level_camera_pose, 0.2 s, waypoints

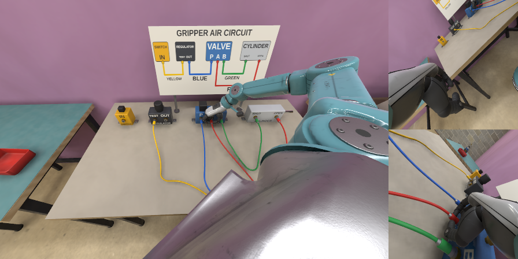R 93 516 498, -1 100 7, -100 -1 1, 4, tips 18 34 105, 19 59 107, 7 45 63. L -461 427 -121, 0 100 0, -2 0 -100, 9, tips 18 -30 106, 18 -65 107, 7 -43 74. Base. Head -42 49. Camera 1406, 0 75 66, 100 0 0
R523629375499600507400499501004t500500500i500500500m500500500 L385607220500600500498500400009t500500500i500500500m500500500 B500500500 E500500

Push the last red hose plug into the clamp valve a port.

R523629374500600507400500501008t500496501i500503499m500499502 L385607220501600500498500400010i501501500
